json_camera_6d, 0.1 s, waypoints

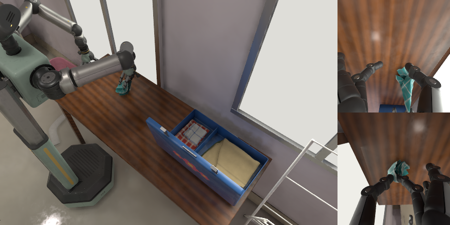R -270 -238 1777, -10 49 87, -65 63 -43, 0, tips 0 -8 146, 23 78 145, 0 8 148, -23 77 145. L -557 -320 1850, 12 66 74, 64 -62 45, 50, tips 0 36 145, 23 -102 129, 0 -32 146, -23 -101 130. Base. Camera 1452, 0 -60 -80
{"right": {"position": [-0.270, -0.238, 1.777], "rotation": [0.752, 0.609, -0.252, -0.651, 0.626, -0.430], "gripper": 0.000, "thumb": [0.000, -0.008, 0.146], "index": [0.023, 0.078, 0.145], "middle": [0.000, 0.008, 0.148], "ring": [-0.023, 0.077, 0.145]}, "left": {"position": [-0.557, -0.320, 1.850], "rotation": [-0.755, -0.421, 0.504, 0.645, -0.618, 0.449], "gripper": 0.050, "thumb": [0.000, 0.036, 0.145], "index": [0.023, -0.102, 0.129], "middle": [0.000, -0.032, 0.146], "ring": [-0.023, -0.101, 0.130]}, "base": [0.000, 0.000, 0.000]}

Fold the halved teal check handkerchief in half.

{"right": {"position": [-0.254, -0.215, 1.788], "rotation": [0.753, 0.608, -0.252, -0.651, 0.629, -0.425], "gripper": 0.000, "thumb": [0.000, 0.008, 0.138], "index": [0.023, 0.078, 0.145], "middle": [0.000, -0.017, 0.135], "ring": [-0.023, 0.078, 0.145]}, "left": {"position": [-0.552, -0.312, 1.851], "rotation": [-0.755, -0.417, 0.506, 0.644, -0.616, 0.453], "gripper": 0.051, "thumb": [0.000, 0.035, 0.145], "index": [0.023, -0.103, 0.129], "middle": [0.000, -0.033, 0.146], "ring": [-0.023, -0.102, 0.129]}, "base": [0.000, 0.000, 0.000]}
